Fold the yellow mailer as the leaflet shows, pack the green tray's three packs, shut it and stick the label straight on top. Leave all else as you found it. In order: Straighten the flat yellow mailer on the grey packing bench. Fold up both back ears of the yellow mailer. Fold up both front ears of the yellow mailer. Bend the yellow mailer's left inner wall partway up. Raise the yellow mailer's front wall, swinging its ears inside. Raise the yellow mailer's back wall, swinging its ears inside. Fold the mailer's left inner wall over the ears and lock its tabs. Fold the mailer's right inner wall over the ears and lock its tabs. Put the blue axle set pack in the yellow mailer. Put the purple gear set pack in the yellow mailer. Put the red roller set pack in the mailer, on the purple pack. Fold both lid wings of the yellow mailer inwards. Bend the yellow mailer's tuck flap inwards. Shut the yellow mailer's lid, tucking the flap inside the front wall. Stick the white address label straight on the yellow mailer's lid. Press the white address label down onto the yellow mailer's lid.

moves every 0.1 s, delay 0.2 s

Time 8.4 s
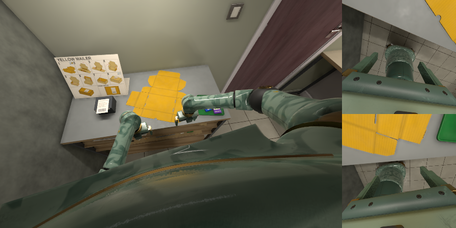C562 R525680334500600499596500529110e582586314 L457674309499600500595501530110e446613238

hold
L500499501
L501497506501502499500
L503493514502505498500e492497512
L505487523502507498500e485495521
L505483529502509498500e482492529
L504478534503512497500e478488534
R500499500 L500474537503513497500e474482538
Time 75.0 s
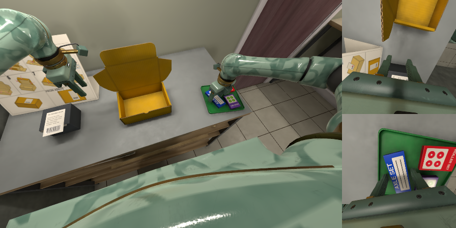C562 R561636349500600500586500551061e614555308 L414597332501600500528500404040e384550267

R500500499500500500497
hold
hold
R500499500500500500497
hold
R500499500500500500497
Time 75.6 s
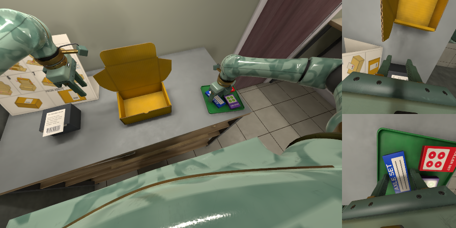C562 R561637349500600500586500551058e614556308 L414597332500600500528500404040e384550267

hold
R500500499500500500497
hold
R500499499500500500497
R500499500
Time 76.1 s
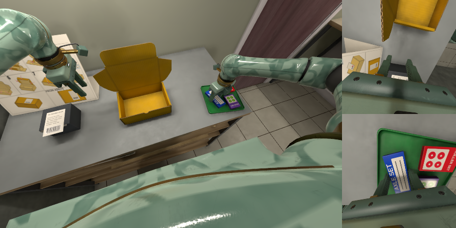C562 R561637350500600500586500551049e614556308 L414597332501600500528500404040e384550267

R500499500500500500497
hold
hold
R500500500501500500497
hold
R500500499500500500500
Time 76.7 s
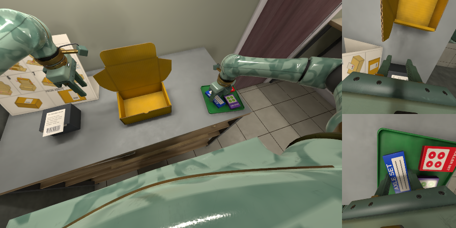C562 R561637350500600500586500551045e614556308 L414597332501600500528500404040e384550267

hold
hold
R499484500
R497467499500501500500
R487459498500502500500
R474458496500502500500e494484511
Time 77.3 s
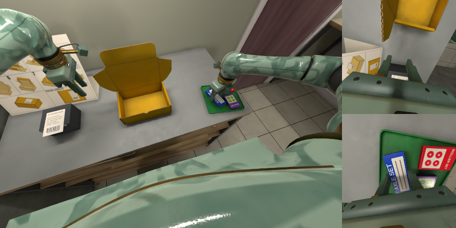C562 R561632349500600500586500551045e615555308 L414597332500600500528500404040e384550267

R462465494500503500500e485488518
R456475493500503500500e476496522
R451486492500503500500
R448492492500503500500
R447496492499504500500
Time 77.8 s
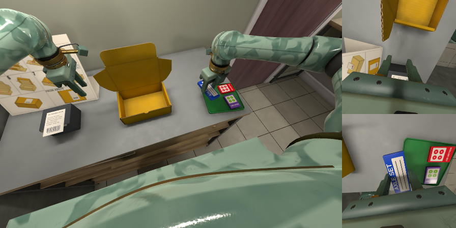C562 R543615347500600501589500546045e609549315 L414597332500600500528500404040e384550267

R447497492
R448497492500503501500
R448498492500503501500
R447499494500503501500
R446499495501503500500
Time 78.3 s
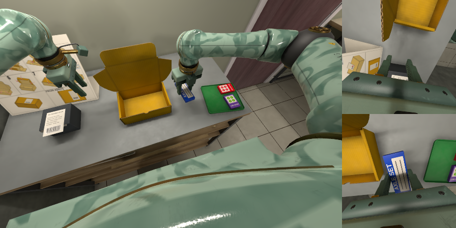C562 R515613343500600500591500541045e587550327 L414597332500600500528500404040e384550267

R447499497501503500500
R447499498500503501500
R447499499500503501500
R448499498501503501500
R448501495501503501500
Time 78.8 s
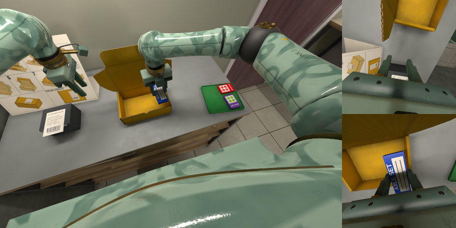C562 R486613341501600500594499535045e559550332 L414597332500600500528500404040e384550267

R450505491501503501500 L500499499
R458518490500503501500
R469532492500502501500
R484544496501501501500
R495548499
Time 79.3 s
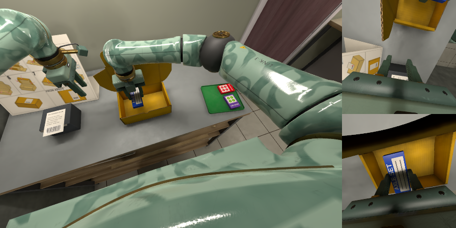C562 R460618337501600499595499530045e532552327 L414597332500600500528500404040e384550267

R501537501
R502522501
R502511501
R501503500
hold
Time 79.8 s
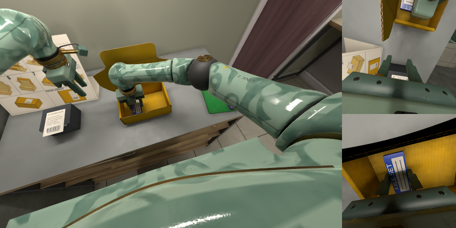C562 R457636337500600500596500529045e525563320 L414597332500600500528500404040e384550267

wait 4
R501500499
hold
hold
hold
R500499500500500500511
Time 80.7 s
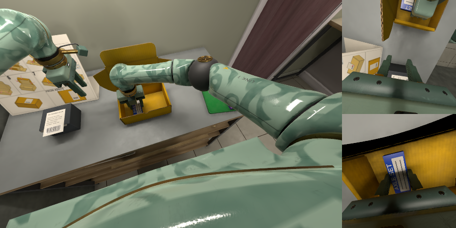C562 R457637337500600500596500529045e526564320 L414597332501600500528500404040e384550267

hold
hold
hold
R501492500
R501477499
R501463499
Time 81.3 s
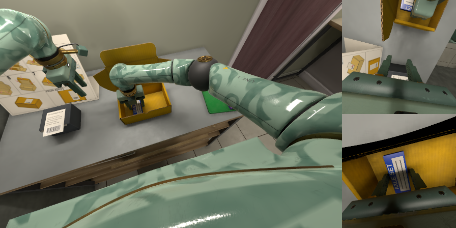C562 R457637337500600500596500529056e525564320 L414597332501600500528500404040e384550267

R502453500
R514458503
R532471508
R546483512
R551489513
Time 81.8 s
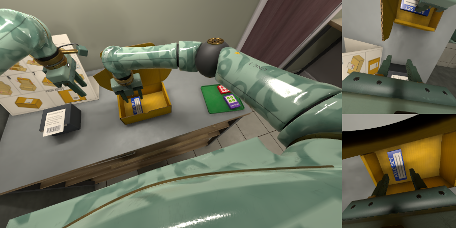C562 R460618337500600501596500529056e531554326 L414597332501600500528500404040e384550267

R552493513
R552495512
R553497511
R553498511
R554499509
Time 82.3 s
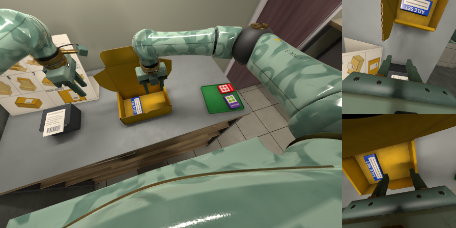C562 R486612344499600501596500529056e557550332 L414597332501600500528500404040e384550267

R554500505
R554501501
R553502499
R553502497
R554502495
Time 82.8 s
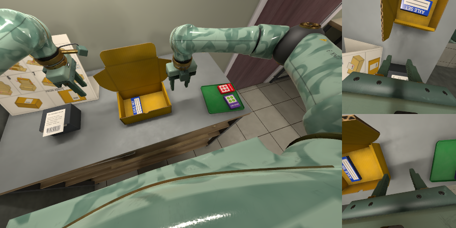C562 R514612348499600501596500529056e584549329 L414597332501600500528500404040e384550267

R554502494
R554503493
R553504493
R552504493
R553505493
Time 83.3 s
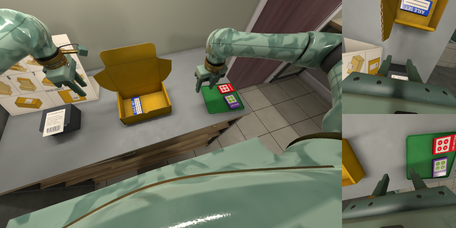C562 R546613345499600501596500529056e613547312 L414597332501600500528500404040e384550267

R553506495500501499500
R550509497500501499506
R546513501
R537520504
R524529504
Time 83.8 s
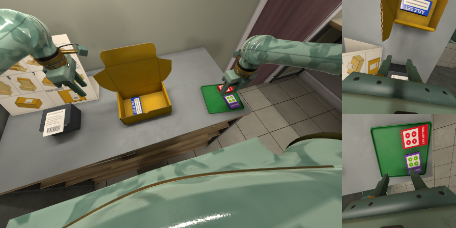C562 R571616342500600501596500528058e625543298 L414597332501600500528500404040e383550267

R512527503
R504513501500500500500
hold
R500499500
hold
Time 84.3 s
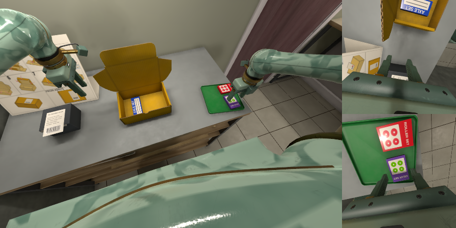C562 R583628344500600500596500528062e627544294 L414597332501600500528500404040e384550267

R499505500
R499515500
R499520501500499500500
R500519500
R500513500
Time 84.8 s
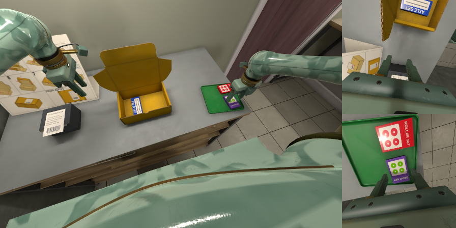C562 R583631344500600500596500528062e626546295 L414597332500600500528500404040e384550267

R500506499
hold
hold
hold
R500500500500500500497
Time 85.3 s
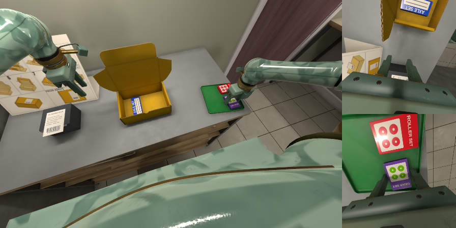C562 R583637344500600500596500529062e625548297 L414597332500600500528500404040e384550267

hold
R500499500500500500497
hold
R500499500500500500497
R500500499
R500500499500500500497
